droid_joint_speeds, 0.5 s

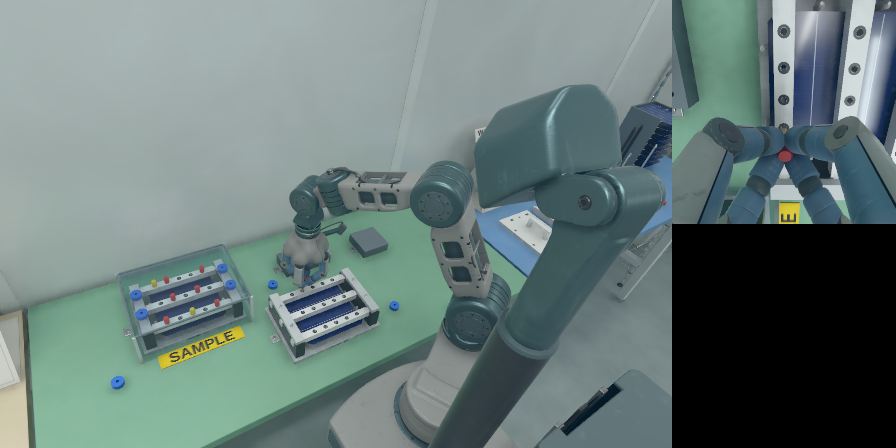R joints 61 -92 24 97 -1 59 -102, 484 68 110, 0 1 -100, -69 72 0, 8, tips 0 -12 157, 13 0 157, 0 14 158, -13 0 157. Torso joints 549. Base. Camera -150 453 921, 62 -45 -64, -52 -85 10

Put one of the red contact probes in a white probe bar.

[0.00, 0.01, 0.10, 0.05, -0.01, -0.15, 0.00, 1.00, 0.000, 0.000, 0.000, 0.000, 0.000, 0.000, 0.000, 0.000, 0.000, 0.000, 0.000, 0.000, 0.000, 0.000, 0.000, 0.000]
